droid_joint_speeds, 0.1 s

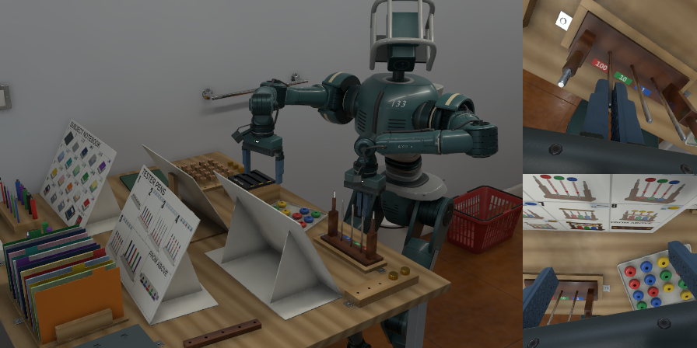R joints 102 10 -89 49 -83 101 -141, 592 -96 267, -1 0 -100, 0 -100 0, 110. L joints 104 39 -105 111 99 -81 -106, 416 137 156, -1 0 -100, 8 -100 0, 5. Torso joints 398. Base. Camera 1906 1060 994, -69 -61 -38, -66 75 -1

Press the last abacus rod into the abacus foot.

[0.00, 0.00, 0.00, 0.00, 0.00, 0.00, 0.00, 0.00, 0.00, 0.00, 0.00, 0.00, 0.00, 0.00, 0.00, 1.00, 0.000, 0.000, 0.000, 0.00]
